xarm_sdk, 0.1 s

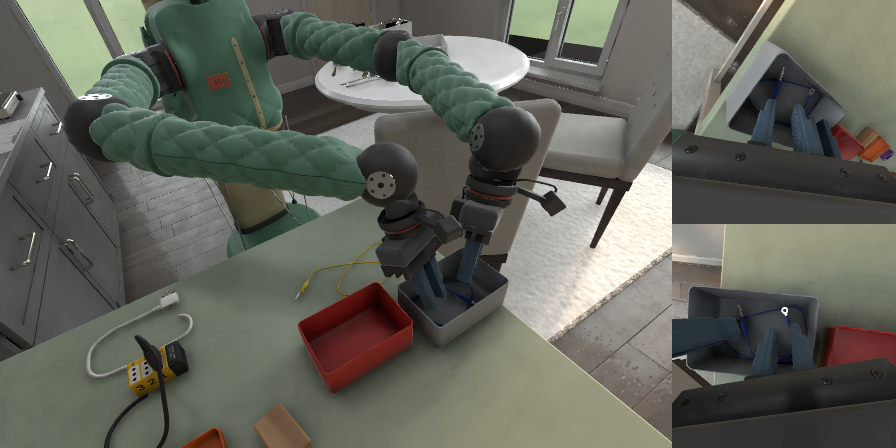R 1101 -101 862, 42 7 -90, 24 -97 4, 16. L 1104 -29 870, 12 -34 -93, 38 -85 36, 21. Camera 1326 -373 1309, -68 37 -64, 56 82 -13
right.set_servo_cartesian([1100.7, -100.6, 861.8, 177.5, -25.2, 15.1])
right.set_gripper_position(127)
left.set_servo_cartesian([1104.0, -28.8, 869.6, 158.8, 1.7, 23.4])
left.set_gripper_position(159)

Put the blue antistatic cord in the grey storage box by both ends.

right.set_servo_cartesian([1090.4, -111.8, 904.9, 177.7, -25.1, 15.4])
right.set_gripper_position(266)
left.set_servo_cartesian([1097.1, -14.4, 913.4, 159.0, 1.9, 22.9])
left.set_gripper_position(268)
